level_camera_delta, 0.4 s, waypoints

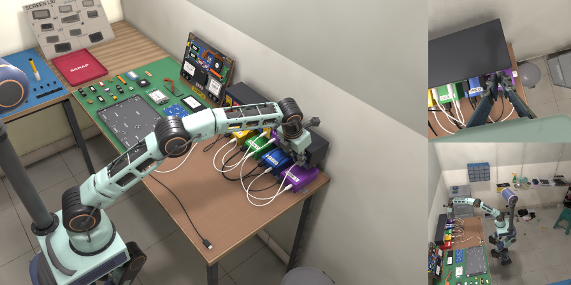R 291 954 910, 27 94 21, 60 0 -80, 10. Base. Camera 1082, -1 69 72, 100 1 0

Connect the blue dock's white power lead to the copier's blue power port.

R500498500500500500512 B500500500
